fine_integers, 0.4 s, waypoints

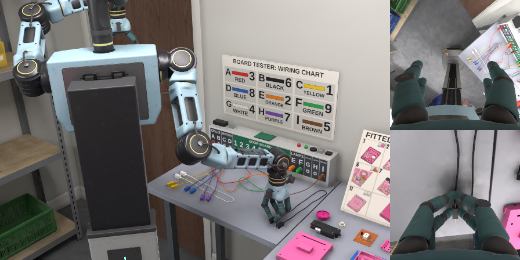R -47 -528 19, -1 -1 -100, -82 -58 1, 0, tips 19 -4 130, 19 5 132, -19 11 130, -19 -10 130. L 410 -32 530, 0 0 -100, 0 -100 0, 112, tips 19 66 131, 19 -66 131, -19 -66 131, -19 66 131. Base. Camera -1314 -152 936, 91 -8 -40, -11 -99 -5
-4739,-52847,1914,27839,-14400,-44,0,1879,-406,13046,1857,496,13218,-1857,1091,13027,-1857,-1025,13023,41024,-3172,53016,-31392,-5,29,11170,1857,6610,13104,1857,-6607,13105,-1857,-6608,13104,-1857,6613,13102,0,0,0

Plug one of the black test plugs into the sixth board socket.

-3470,-52836,8419,28552,-12891,-43,0,1870,2444,11014,1857,-3781,9477,-1857,-2860,10053,-1857,2935,9993,41125,-3210,52987,-31395,-7,33,11170,1856,6610,13104,1857,-6607,13105,-1857,-6608,13104,-1857,6613,13102,-2,-7,2
